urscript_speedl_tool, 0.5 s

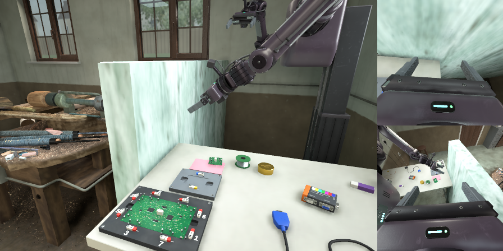R 258 -165 1118, -42 49 -76, -88 -2 48, 110. L 35 159 758, -66 57 49, 43 -25 87, 110. Camera 375, 0 32 95, 100 0 0

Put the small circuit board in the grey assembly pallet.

speedl(in_tool([0.000, 0.000, 0.000, 0.00, 0.00, 0.00]), a=5) # right
rq_move(0) # right
speedl(in_tool([-0.199, -0.077, -0.012, 0.41, -0.03, 0.02]), a=5) # left
rq_move(0) # left
